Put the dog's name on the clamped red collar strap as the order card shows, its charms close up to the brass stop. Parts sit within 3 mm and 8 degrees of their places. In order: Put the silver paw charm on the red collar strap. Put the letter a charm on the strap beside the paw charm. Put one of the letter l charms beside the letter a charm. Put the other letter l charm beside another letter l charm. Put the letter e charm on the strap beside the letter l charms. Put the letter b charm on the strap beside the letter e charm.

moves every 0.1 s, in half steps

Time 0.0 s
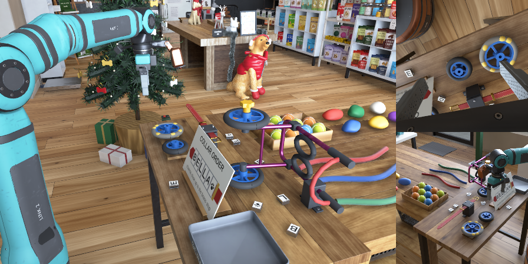C526 R454582513500600500487500599110

R498498498
E504510
E513535
E526569
E538600
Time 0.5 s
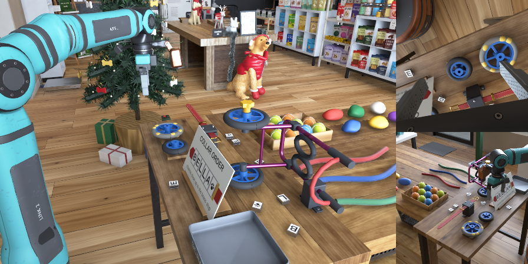C526 R454582513500600500487500599110

E545618
E545618
E537598
E524564
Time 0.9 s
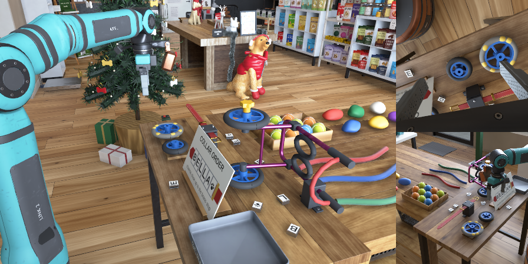C526 R454582513500600500487500599110

hold
hold
hold
hold
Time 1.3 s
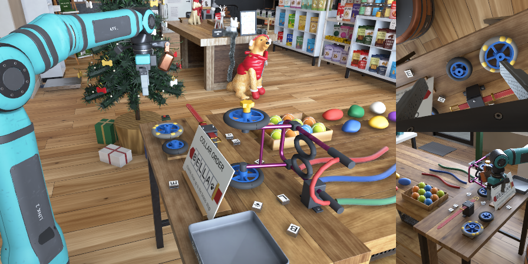C526 R454582513500600500487500599110

hold
hold
R511498479500502500460
R526500459502502500460
R548502430502506498460
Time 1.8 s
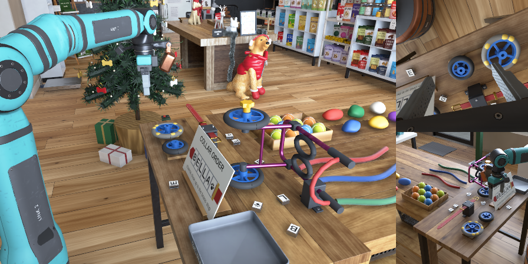C526 R456583510500600500488500599076

R564502407502506498460
R576504390502508498470
R584506383502508498500
R587506378504510498500
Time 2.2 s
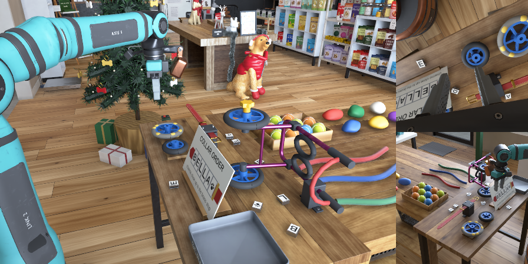C526 R468584495500600502492498600039

R590508376504510498500
R590508375502510498500
R590508376502508498500
R590508376502508498500
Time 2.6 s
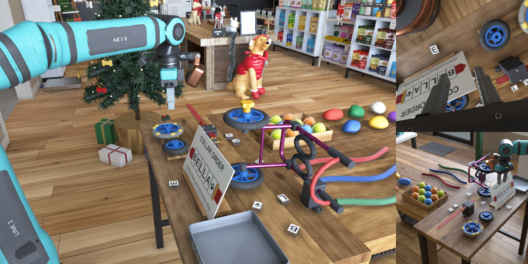C526 R481585476500600504497496600039

R591508376502510498500
R592510377502510498500
R592510378502510498500
R594512378502510498500
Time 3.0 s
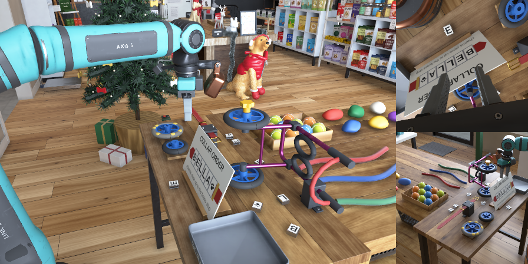C526 R494587460501600505501495600039

R597514381502510498500
R599516382502510498500
R602520386502512498500
R607524393502512498500
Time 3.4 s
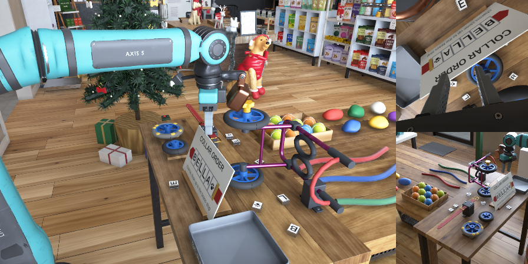C526 R511590440501600507508493599039

R610530399502514498500
R613542411502514498500
R615556420502518500500
R605576431502520500500
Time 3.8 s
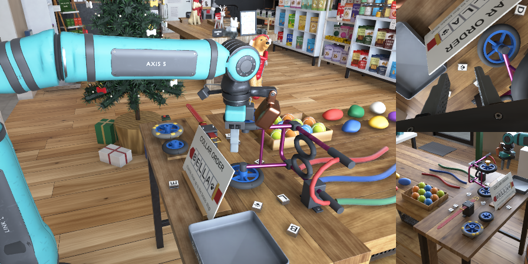C526 R528596427502600509515491598039

R595596442500522502500
R576616459500524502500
R559630478499526504500
R545636500497526505500
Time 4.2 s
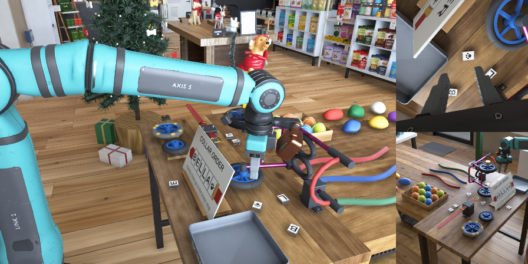C526 R540614421501600509528491596039

R536636517495526505500
R527626525495522504500
R517612526495518504500
R509588518
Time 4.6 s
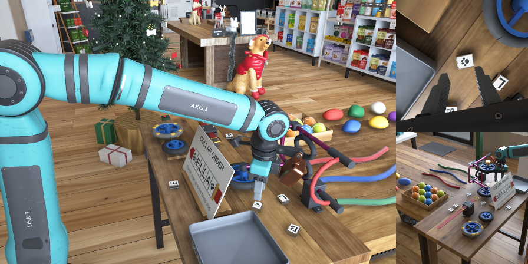C526 R544633424499600506539494592039

R505564511
R501538506
R499520503
hold
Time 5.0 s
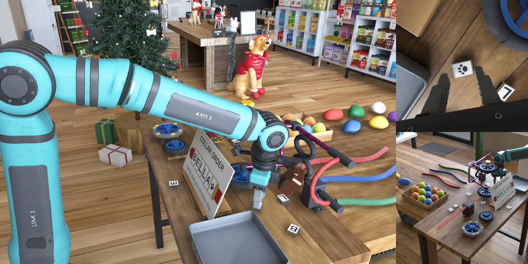C526 R545640425499600506540495591039

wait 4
R497496499
hold
R497494497
hold
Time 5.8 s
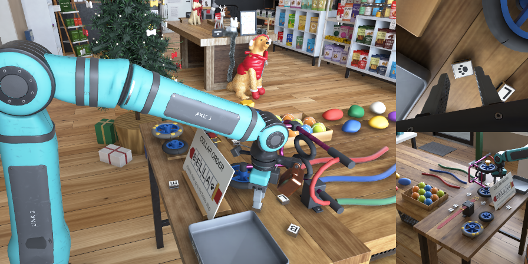C526 R544640425499600506540495591039

R497496499
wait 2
R498498501500502500500
R497498503
R498506505
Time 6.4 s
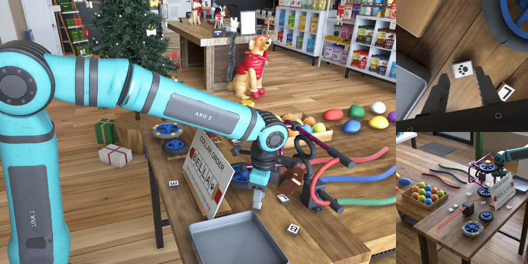C526 R544640425499600506541495591039

R498514505
R497524503
R496528502
R496526502
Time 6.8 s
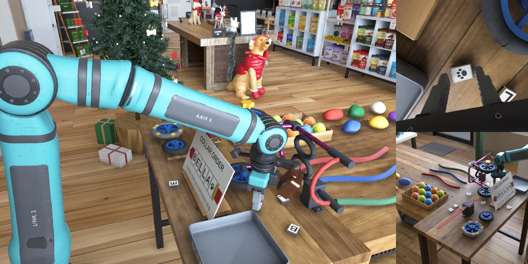C526 R544643426499600506541495591039

R498520501
hold
hold
hold
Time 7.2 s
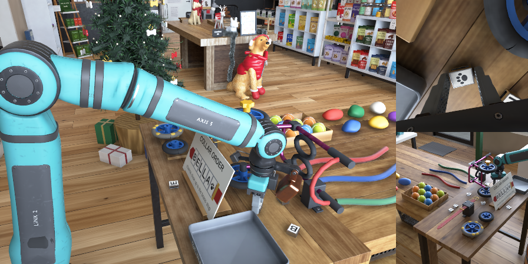C526 R544645426499600506541495591039

R497498499502500499461
hold
hold
hold
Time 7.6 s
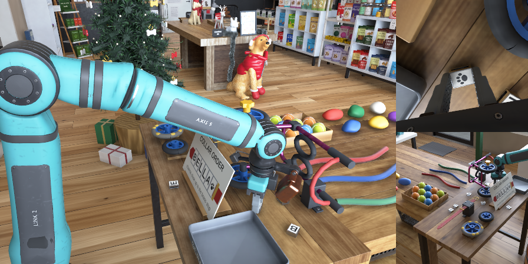C526 R544645426499600507541494591031

R500498500
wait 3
R498476496
R498452495500498500500
R493422490502494499500
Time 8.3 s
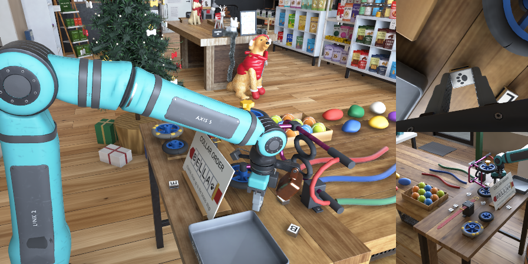C526 R544642426499600507541494591031

R487402486504488498500
R481382482505480496500
R474366480507472495500
R466356483508464493500
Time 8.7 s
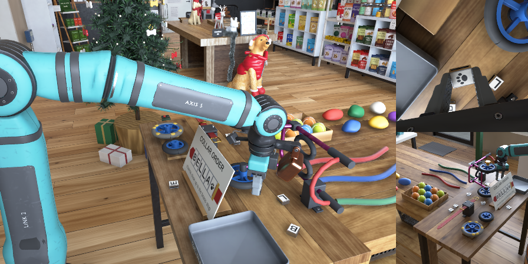C526 R541625424500600509531491595031

R454352490508458493500
R441358505508454491500
R427366521504452491500
R414382543502450489500
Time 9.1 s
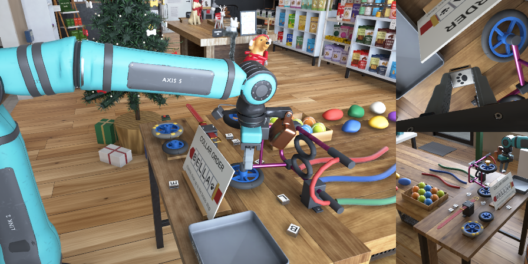C526 R533603425502599513507487599031

R406396562501448490500
R403414581500446490500
R404428596498446492500
R409444611497448492500
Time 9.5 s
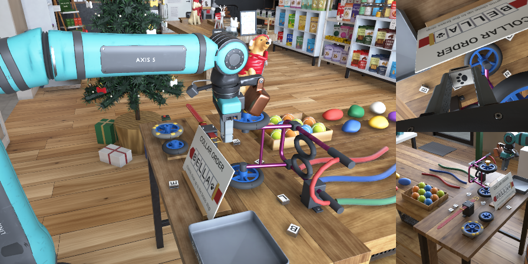C526 R519590437504599513479488597031

R414458622497450493500
R422470633498450493500
R430480639497452495500
R441490644495452496500
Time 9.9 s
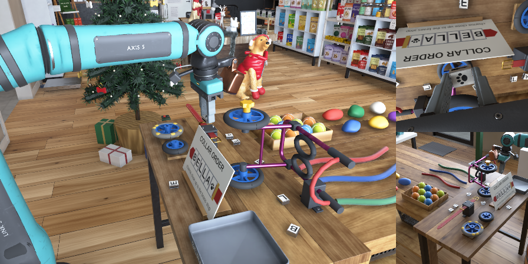C526 R507585456505599511454492588031

R449500649495454497500
R458506651495456497500
R461510654496458499500
R466514654496458499500
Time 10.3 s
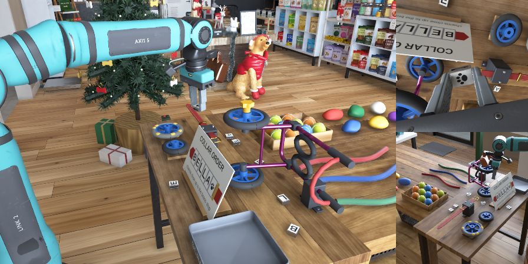C526 R501586479504600509434496575031

R467516655496458499500
R472520654496458499500
R473522654497460500500
R474524654496460501500
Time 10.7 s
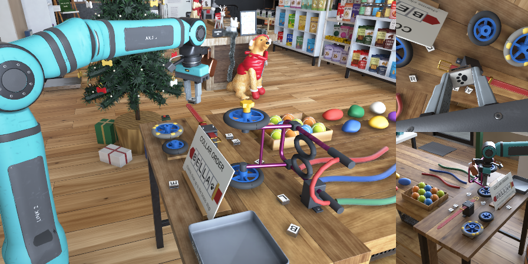C526 R496589502503600507419498559031

R476526652496460501500
R476526652496460501500
R478528652496460500500
R477528651496460502500
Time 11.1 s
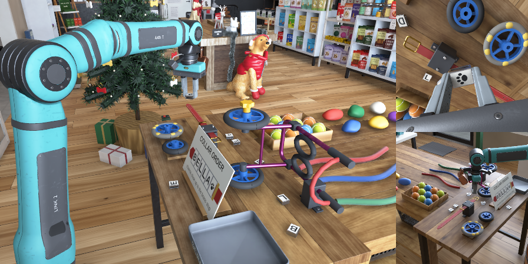C526 R493593526501600504409499541031

R479530652496460502500
R479530649496462502500
R480532649496462501500
R481534647496462501500
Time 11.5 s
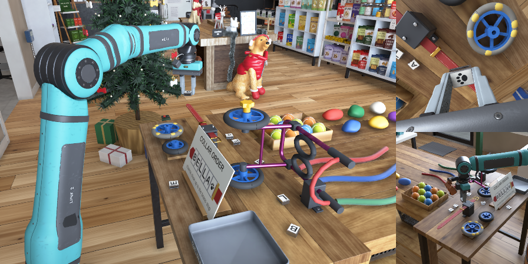C526 R490598549500600502402499521031

R482536648497460503500
R483540648496460503500
R483544645496460503500
R485552642496460502500
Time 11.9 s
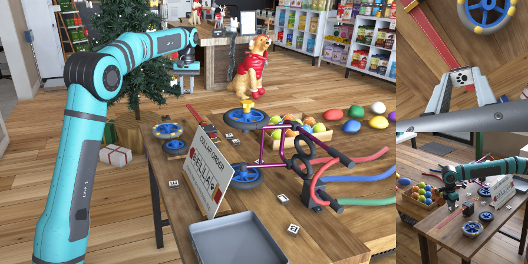C526 R488605572498600499400498500031

R485558638496462504500
R488568634498462504500
R488576625498462504500
R492580608497466504500
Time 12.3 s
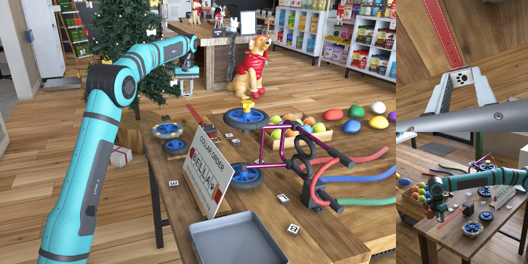C526 R486615592497600496402496480031

R492578586497472504500
R495568556500482502500
R498556531499490502500
R498534512
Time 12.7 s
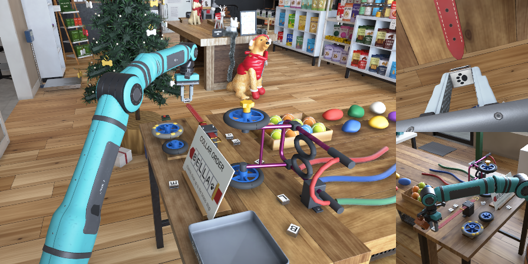C526 R486626601496600495405495470031

R499518504500498500500
hold
hold
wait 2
R496496494
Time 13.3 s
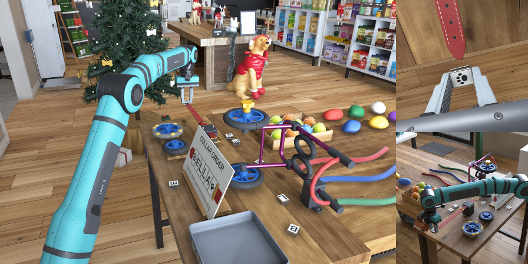C526 R486628602496600495405495470031

R494494494
R495494490
R497494489
R501496485
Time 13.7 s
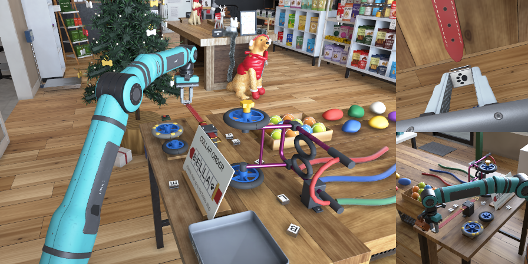C526 R485628601496600495405495470031

R501496484
R501496484
R503496484
R503496484
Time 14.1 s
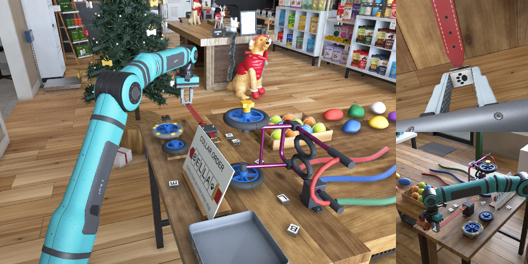C526 R486628599496600495405495470031

R503498484
hold
R501496492
hold
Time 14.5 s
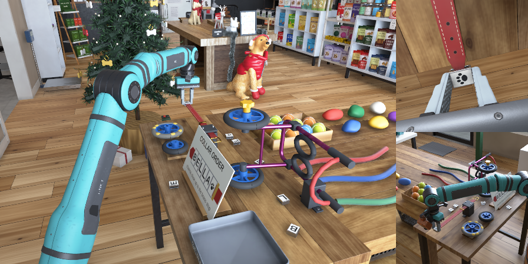C526 R486628597496600495405495470031

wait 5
R499494497
hold
hold
R502496488
R505496478
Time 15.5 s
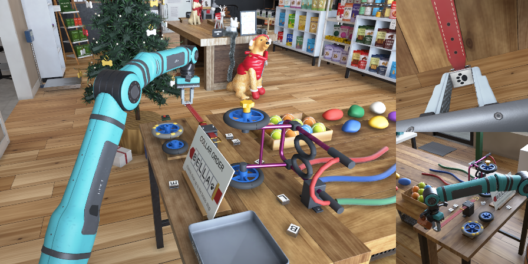C526 R486628597496600495405495470031

R510496461
R513496447
R518496430
R523496417
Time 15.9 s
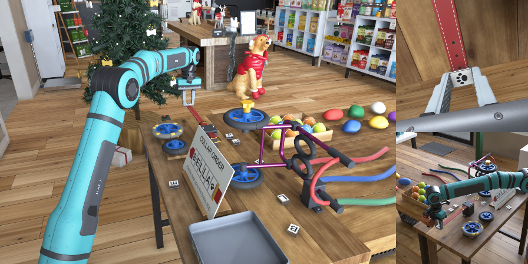C526 R488628591496600495405495470031

R528496408
R529496404
R529496404
R527496404
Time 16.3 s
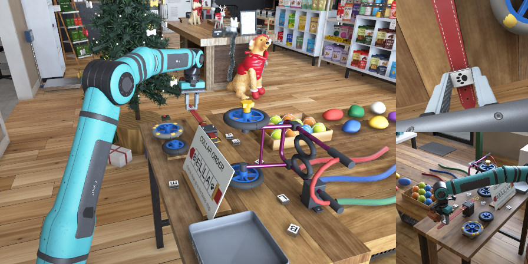C526 R492628579496600495405495470031

R530496402
R528496402
R530496402
R529496404
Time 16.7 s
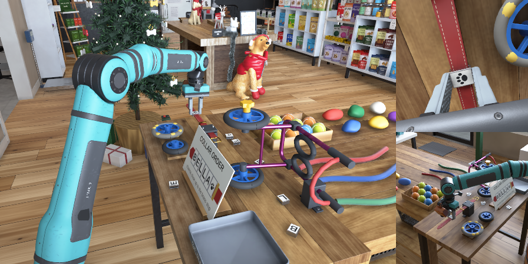C526 R498628562496600495405495470031

R527496410
R523496415
R519496428
R517496442
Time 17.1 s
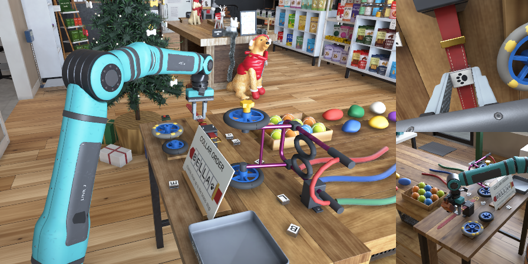C526 R501628549496600495405495470031

R512496456
R509498467
R505498477
R504496482
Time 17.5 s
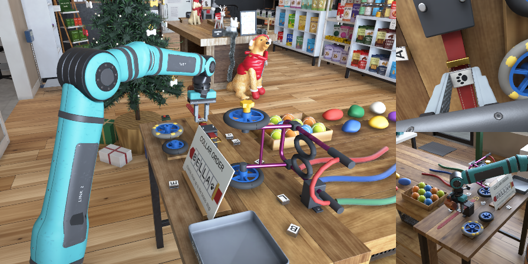C526 R503628544496600495405495470031

R502496488
hold
hold
R499496497
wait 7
R499496497500500500517
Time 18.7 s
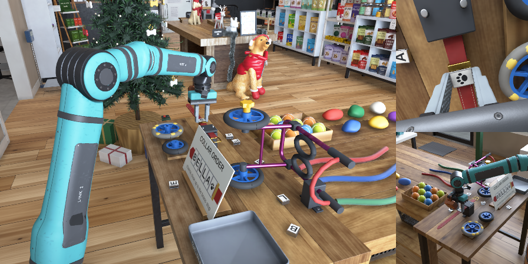C526 R504628543496600495405495470031

hold
hold
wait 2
R499484497
R501462498
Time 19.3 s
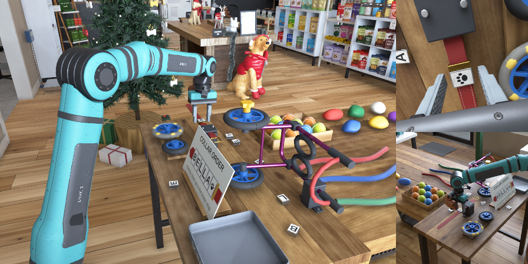C526 R504627543496600495405495470048

R509436499
R518416502503502499500
R530418503503504499500
R539432504503506499500
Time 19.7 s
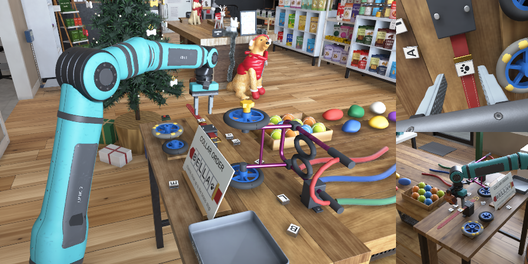C526 R506617543496600496405495470048

R549464503501508498500
R562494502503510497500
R577528500503512497500
R592558499504516495500
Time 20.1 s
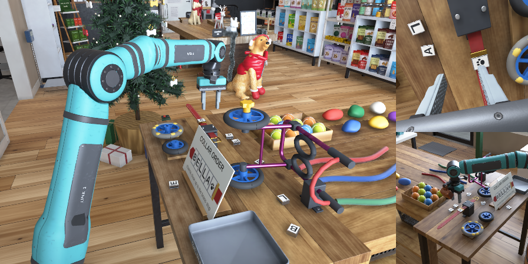C526 R515614544497600497403496475048

R599580495505516495500
R597594491505516495500
R578600488505514495500
R555596488
